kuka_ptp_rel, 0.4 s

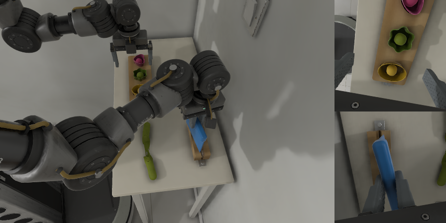R joints 25 -7 -24 73 26 -100 89, 541 -105 133, 0 0 -100, -100 0 0, 17. L joints 4 3 -14 103 13 -106 80, 426 212 122, 0 0 -100, 98 -20 0, 110. Torso joints 945. Base. Camera 336 -405 691, 20 54 -82, 95 -32 2

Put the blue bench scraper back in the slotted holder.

R: PTP_REL {A1 3.08, A2 -2.34, A3 2.77, A4 -8.05, A5 3.03, A6 4.47, A7 4.78}
R: GRIP(0.3)
L: PTP_REL {A1 -0.03, A2 0.02, A3 -0.04, A4 0.07, A5 0.00, A6 -0.02, A7 0.04}
